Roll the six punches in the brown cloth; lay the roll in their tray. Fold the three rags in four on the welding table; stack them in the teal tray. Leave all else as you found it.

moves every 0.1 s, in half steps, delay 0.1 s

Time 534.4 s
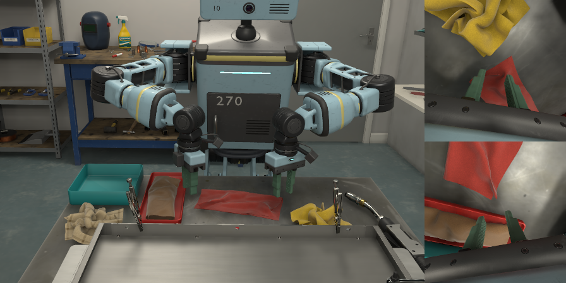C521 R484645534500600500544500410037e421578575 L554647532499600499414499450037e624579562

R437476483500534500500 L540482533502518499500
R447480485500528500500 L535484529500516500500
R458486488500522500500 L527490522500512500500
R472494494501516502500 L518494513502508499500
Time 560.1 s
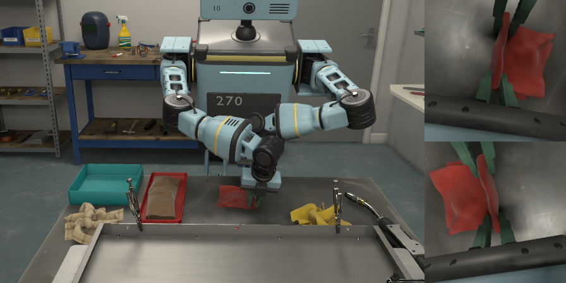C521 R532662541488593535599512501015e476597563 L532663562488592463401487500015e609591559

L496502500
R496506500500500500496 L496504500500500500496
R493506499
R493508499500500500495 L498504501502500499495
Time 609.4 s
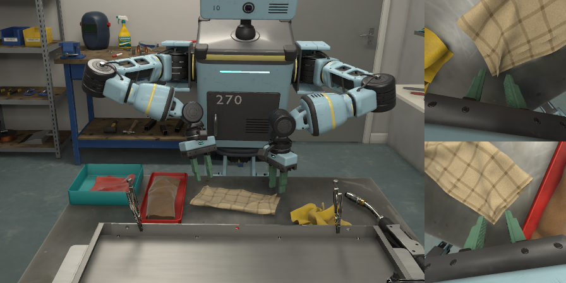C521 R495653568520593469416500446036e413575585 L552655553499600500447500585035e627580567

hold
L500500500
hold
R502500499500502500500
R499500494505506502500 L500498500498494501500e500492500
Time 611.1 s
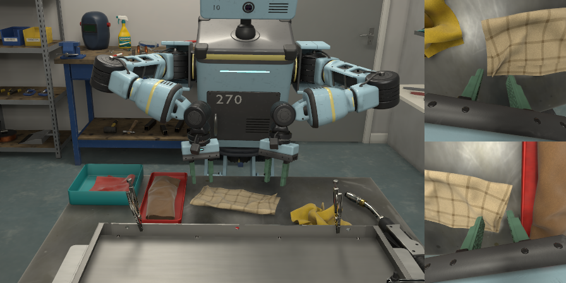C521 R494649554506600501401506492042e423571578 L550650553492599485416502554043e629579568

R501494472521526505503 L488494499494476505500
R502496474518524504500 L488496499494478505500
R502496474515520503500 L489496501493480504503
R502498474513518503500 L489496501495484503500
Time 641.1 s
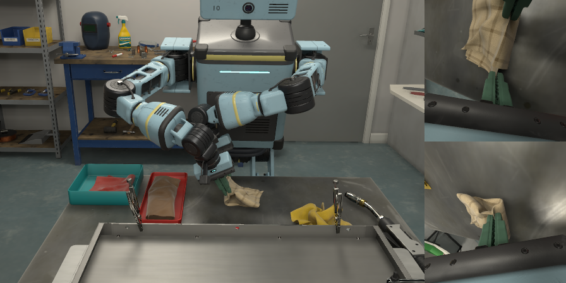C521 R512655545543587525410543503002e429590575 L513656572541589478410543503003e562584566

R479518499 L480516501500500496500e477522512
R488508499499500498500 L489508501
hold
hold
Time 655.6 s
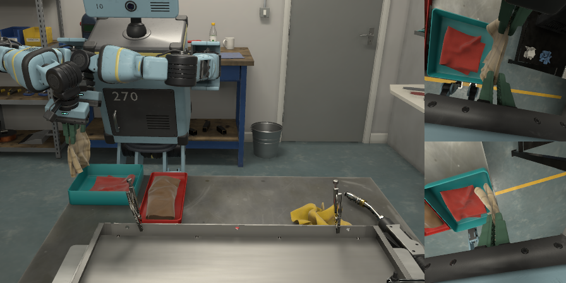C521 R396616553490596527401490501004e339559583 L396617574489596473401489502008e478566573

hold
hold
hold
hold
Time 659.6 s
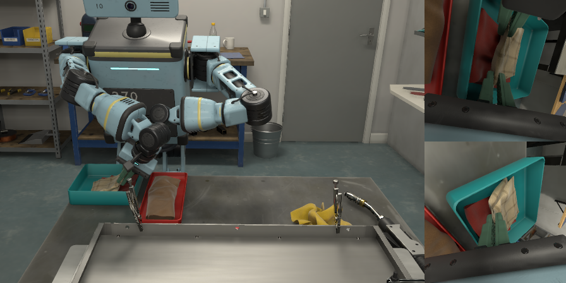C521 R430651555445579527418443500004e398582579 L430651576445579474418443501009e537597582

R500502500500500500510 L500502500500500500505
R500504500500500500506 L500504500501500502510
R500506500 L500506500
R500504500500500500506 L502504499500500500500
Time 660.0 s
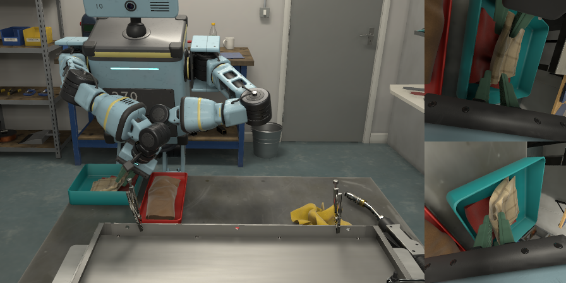C521 R430651556446580527417444500010e398582579 L430652576445579474418443501019e537597582

R500504500 L500504500
R500504500500500500506 L500504500500500500504
R502504499 L500504500
R502502499500500500505 L503502501500500500505
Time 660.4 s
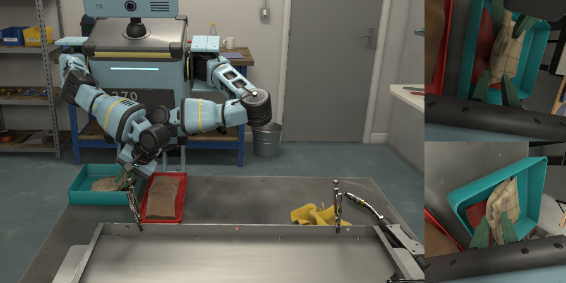C521 R430652556446580527417444500022e399583579 L430653576445579474418443501023e537598583

R504494500500500496500 L507494501500500496500
R509484500500500491503 L509486500499500489503
R512472498501500484500e472484490 L511472499500500482500
R514466497501500477500e460478487 L512464498501500477500e473442474
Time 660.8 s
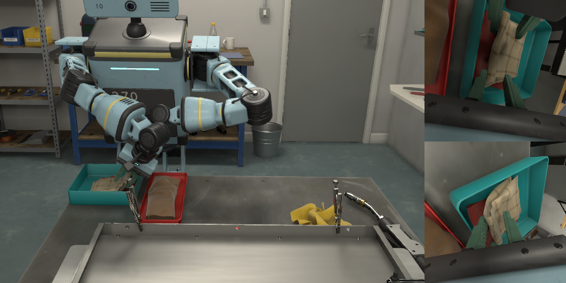C521 R431651555448581527416446500030e398582579 L432652576447581474416446501031e537596582

R510464493500500473500 L510462497500500473500
R506464486500500473500 L506464495500500473500
R503470480502502474500 L503468492500500473500
R502470474502502474500 L502468490501500475500
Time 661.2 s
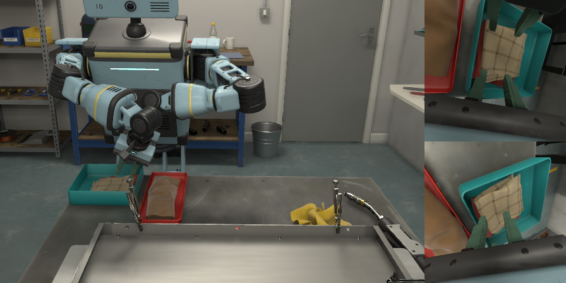C521 R434643554464589526407463500030e389577576 L434644575463589474407462502031e530584576

R500472473501500477500 L500470491501500477500
R500474473501500479500 L500474491500500478500
R500482478499500485500 L501480493500500482500
R500488482498500488500 L500486496499500489500
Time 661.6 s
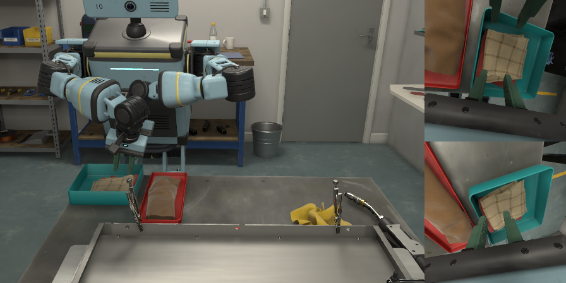C521 R434637548480594527402479500030e382574575 L434638573479594474402479502031e521575573

R500494491 L501494497499500494500
hold
R500500500
hold
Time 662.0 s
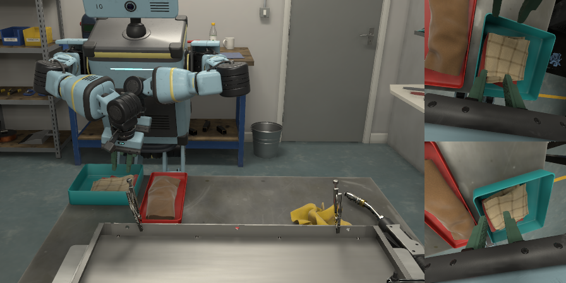C521 R434635546485595526401485500030e379574575 L434636572485595473401485502031e518573572

hold
B500501500
B500504500
B500506500
B500509500
B500511500
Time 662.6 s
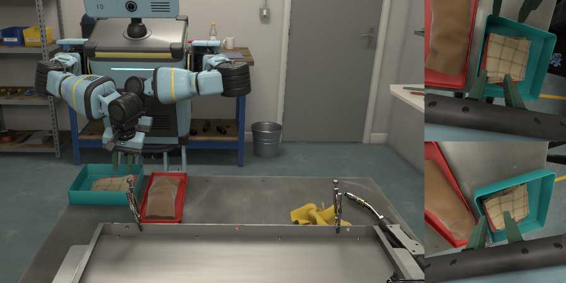C521 R435635546485595526401485500030e381574575 L435636572485595473401485502031e519573572

B500513500
B501516500
B501518500
B500520500
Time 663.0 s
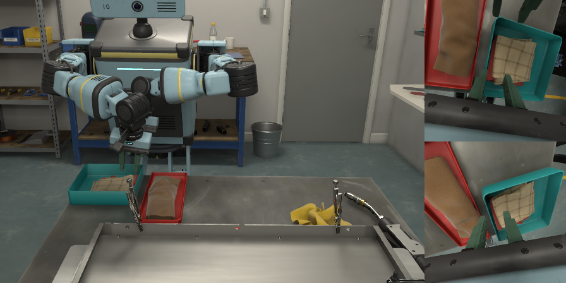C521 R440635546485595526401485500030e386574575 L441636572485595473401485502031e525573572

B500522500
B500525500
B501527500
B501528500
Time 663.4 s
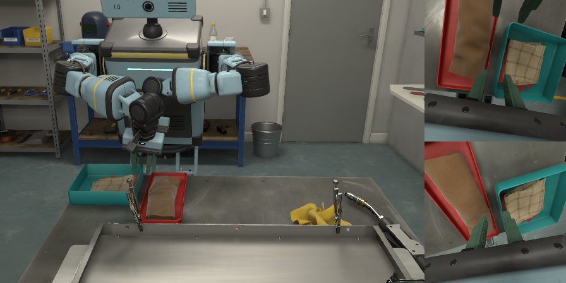C521 R450635545485595526401485500030e396574574 L450636572485595473401485502031e534573572

B501530500
B500532500
B500533500
B501535500
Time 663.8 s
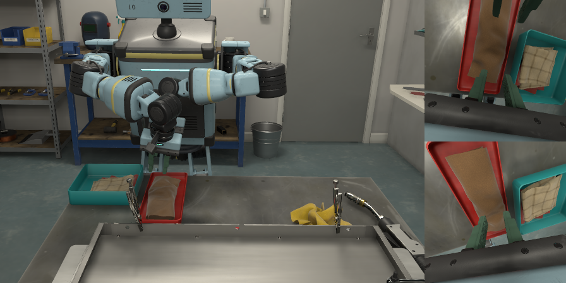C521 R463635544485595526401485500030e409574573 L463636571485595473401485502031e547573571

B501536499
B501537499
B500538500
B500539500
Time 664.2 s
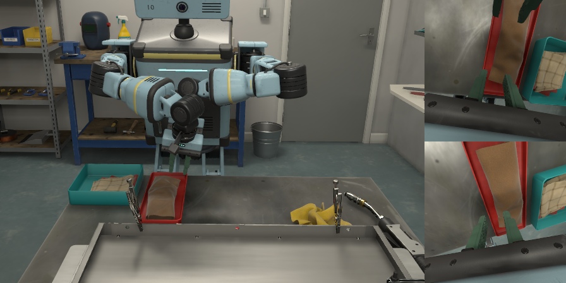C521 R478635543485595527401485501030e424574572 L478636570485595473401485502031e562573570

B501539500
B501540500
B501540500
B501540500
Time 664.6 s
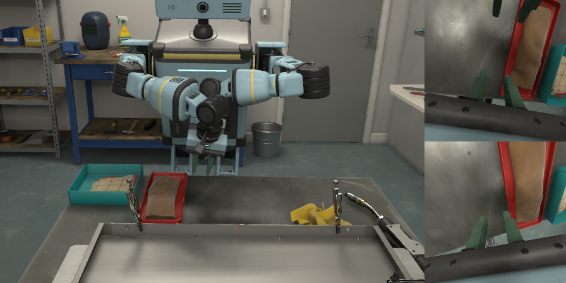C521 R495635542485595526401485501030e441574572 L495636569485595473401485502031e579573569

B501540500
B500541500
B500541500
B501540500
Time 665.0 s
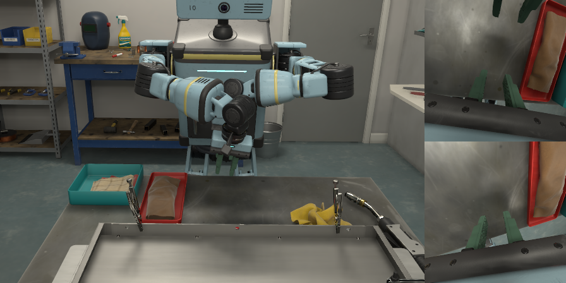C521 R515635541485595527401485501030e463574570 L515636568485595473401485502031e601573568

B501539500
B501538500
B501537500
B501536500
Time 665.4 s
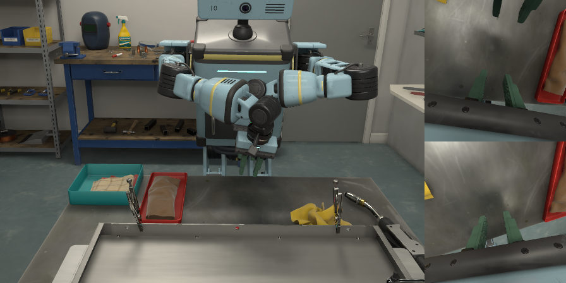C521 R530635540485595527401485501030e476574570 L530636567485595473401485502031e614573567

B500536499
B500534499
B501533500
B501531500
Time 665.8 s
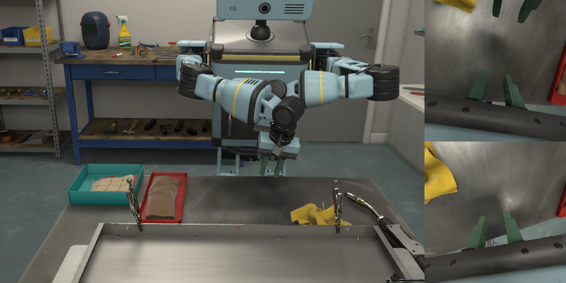C521 R545635540485595527401485501030e491574569 L545636566485595473401485502031e629573566

B500529500
B500527500
B501526500
B501524500
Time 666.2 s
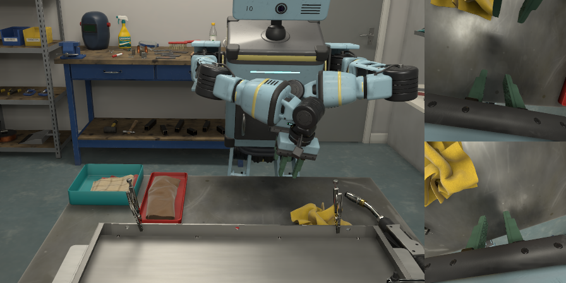C521 R559635539485595526401485501030e506574568 L559636566485595473401485502031e645573565

B500522500
B500520500
B500517500
B500514500
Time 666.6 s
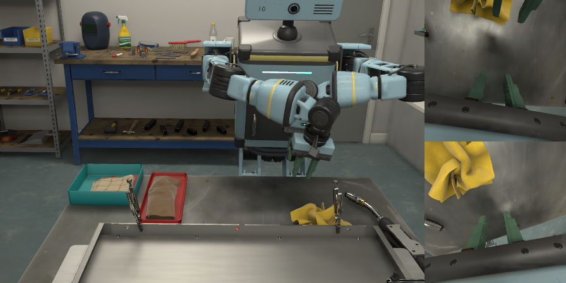C521 R567635538485595527401485501030e513574568 L568636565485595473401485502031e651573565

B500512500
B501510500
B500508500
B500506500
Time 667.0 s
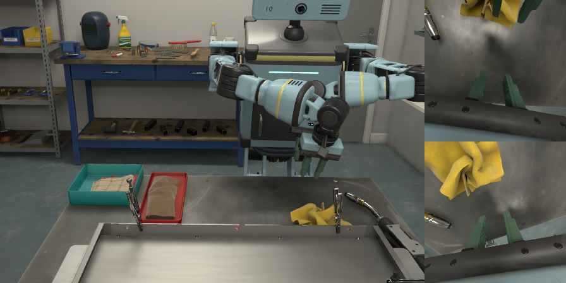C521 R573635538485595526401485501030e519574567 L573636565485595473401485502031e657573564

hold
hold
hold
R492500497496496497500 L507500496499504498500
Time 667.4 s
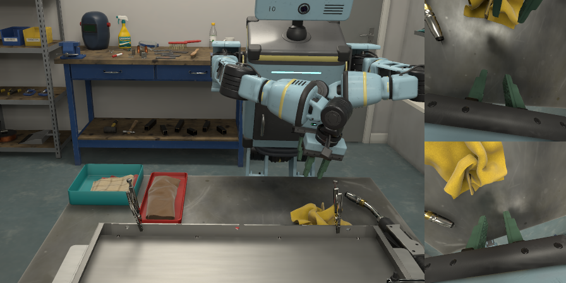C521 R574635538485595527401485501030e520574567 L575636565485595473401485502031e658573564

R487502496491492496500 L517500494498508496500
R482502491485488492500 L524502490499512494500
R477502490484484490500 L528504488498514492500
R474504489481480490500 L530504484497516490500
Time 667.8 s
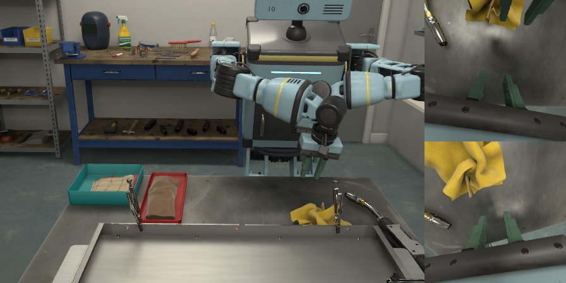C521 R571636537488598518401489495030e512572567 L578636563486595473401488509031e662572565

R472504490478478489500 L533504481497520490500
R472504490478478489500 L534504478496520493500
R474504489479476486500 L533506476496522493500
R477504490479474486500 L532508475498522492500
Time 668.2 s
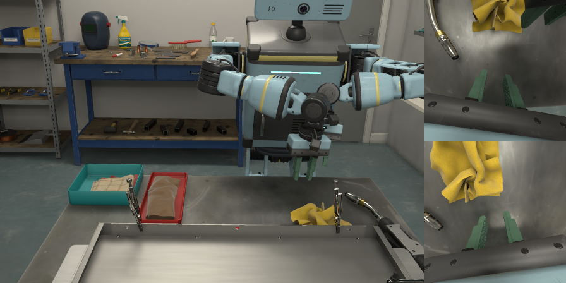C521 R566636535493600503402494482030e502570568 L584637559488595473403494522031e667572567

R478504491480476488500 L528508472498522492500
R481506494480476488500 L525508474497522495500
R487508496483476489500 L522508473498520496500
R490512498484476490500 L517514468499520498500
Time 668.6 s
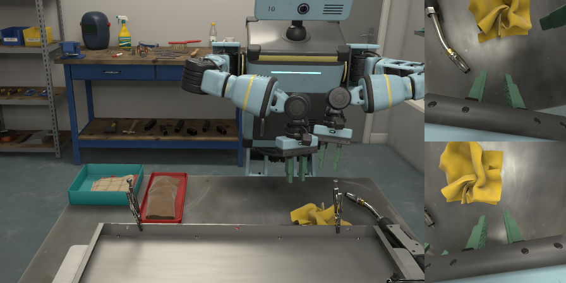C521 R561637533504599487406499465030e490570570 L590639553488595473407499538031e673572570

R493518499486474489500 L512520462499522498500
R495528498486474489500 L511526456500524500500
R496536500486472489500 L509532452500524500500
R497538504486472489500 L509536452500524500500
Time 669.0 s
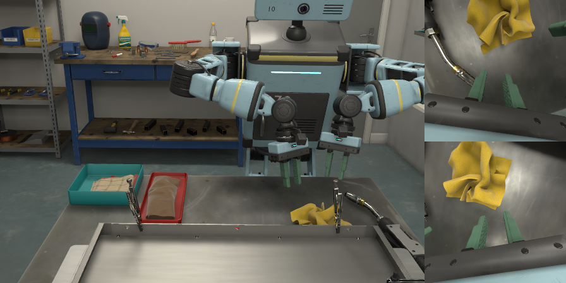C521 R559641532515596477415501448030e481574573 L593643545484595474415500553031e677574571

R497534504488476490500 L507532453500522500500
R497530504492482493500 L505526461500516500500
R499522503493486495500 L502520474500512500500e494504497
R498512501 L502512486
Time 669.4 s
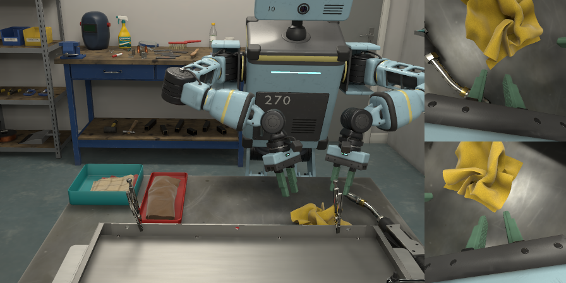C521 R559649533526593472425501434030e476580575 L595650536480595478424500565031e677578571

R500504500
R500500500500500500500
hold
hold
R500500500 L499506498496502502500
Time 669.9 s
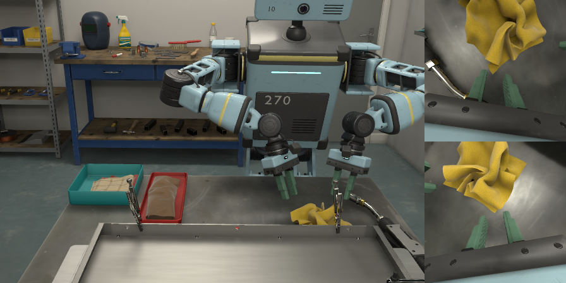C521 R559650533528592471428500431030e474581576 L595651534480595478426500567031e677578571

L501516497496502505500
L500524496494502505500
L499526494494502505500
L499524494494504505500
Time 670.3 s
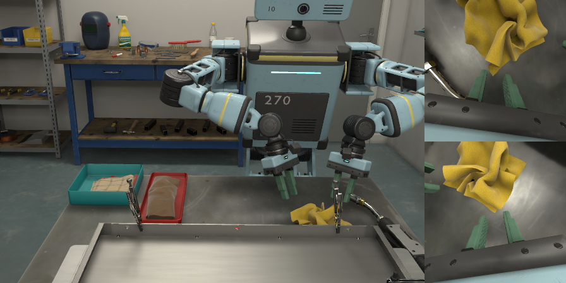C521 R559650533528592471427500431030e474581576 L595654533477594475427500568031e678580571

L501524493
L499520494
L497518495498500501500
L496516493
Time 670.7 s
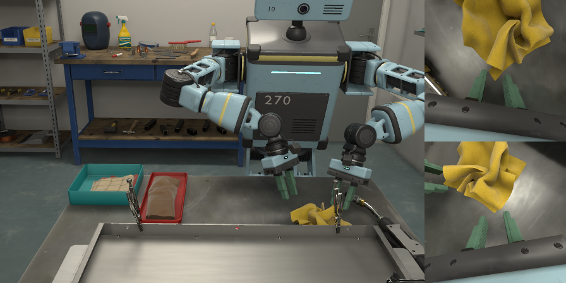C521 R559650533528592471427500431030e474581576 L595659532474593473428500569031e678584572

L495516494
L495512494
L495512494
L494508497
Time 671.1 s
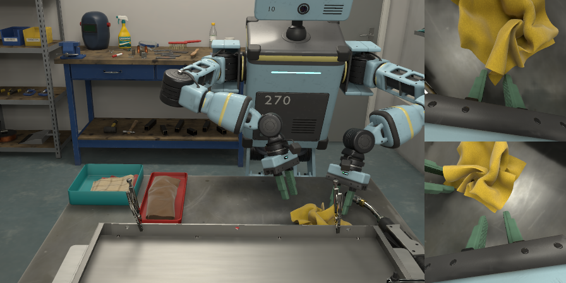C521 R559650533528592471427500431030e475581576 L594662530474593473428500569031e676586571

L495506498
hold
hold
L496506497500500500490
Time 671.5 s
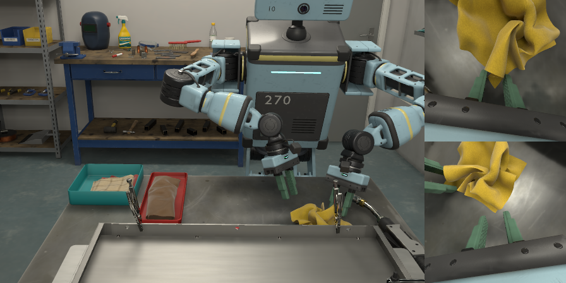C521 R559650533528592471427500431030e475581576 L593663530474593473428500569030e676586571

L496506497500500500490
L498506496500500500490
hold
hold
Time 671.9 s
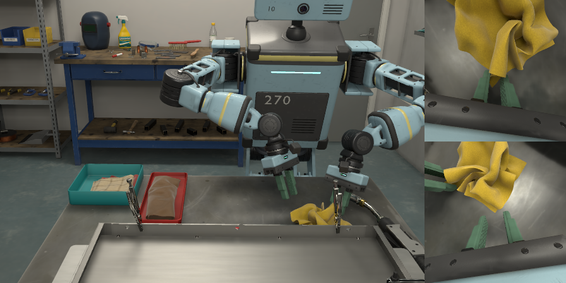C521 R559650533528592471427500431030e474581576 L592663530474593474429499570016e675586571

L502504495498498501497
hold
hold
hold
L503504496499500498493
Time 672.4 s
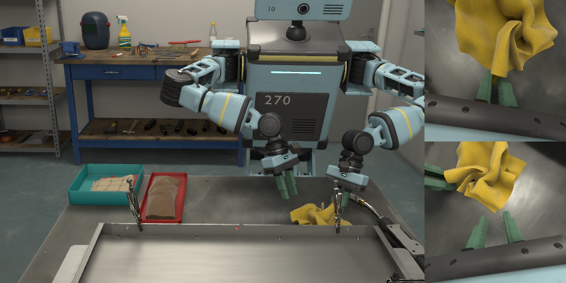C521 R559650533528592471427500431030e474581576 L592663530473593473428499570013e676586571

L503504496499500498493
hold
hold
hold
hold
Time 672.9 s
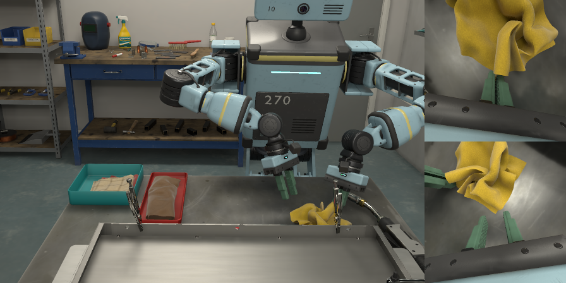C521 R559650533528592471427500431030e474581576 L592663530474593473428500570004e675586571

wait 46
R500502500502506504500 L508500498
R500502500505512504500e514490493 L512496498
R501500502507518505500 L516488501
R500500504509524509500 L515482503
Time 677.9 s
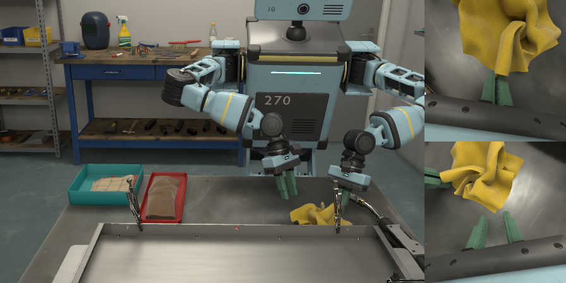C521 R559651533523593472422500437030e477579574 L595662530474593473428500569004e677586571

R501502506511526508500 L517482502
R503502505510528506500 L517484502
R502504504512530505500 L517484502502500499500
R505504504514532506500 L519484502505500497500
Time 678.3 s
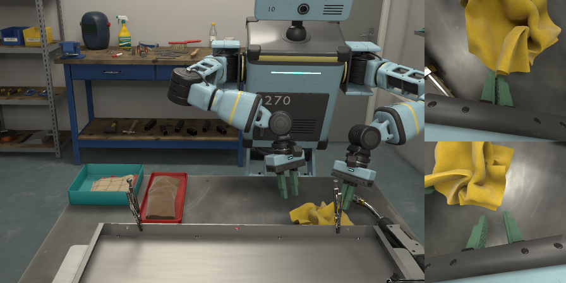C521 R559651534514596475412500452030e481579573 L598659531474593473428500570004e680584573

R505506506514534506500 L519484502506500495500
R505506506513534504500 L518486500506500495500
R506508503512532505500 L516488501506500495500
R508508503509530504500 L512490501504500495500
